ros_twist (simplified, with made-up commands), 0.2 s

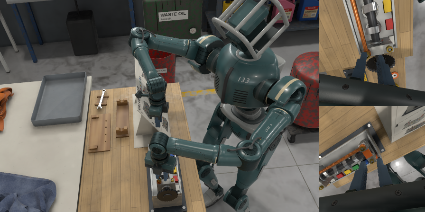R 404 -139 256, 0 0 -100, -78 -63 0, 21. L 550 57 201, -1 -2 -100, -51 86 -1, 22. Base. Camera 968 645 1257, -43 -59 -68, -78 63 -5

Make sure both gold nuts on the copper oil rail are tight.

right_twist: {linear: {x: -0.088, y: -0.011, z: 0.149}, angular: {x: 0.00, y: 0.00, z: 0.00}}
right_gripper: {position: 0.021}
left_twist: {linear: {x: 0.023, y: -0.021, z: -0.001}, angular: {x: 0.00, y: 0.01, z: 0.68}}
left_gripper: {position: 0.022}
cmd_vel: {linear: {x: 0.000, y: 0.000}, angular: {z: 0.00}}
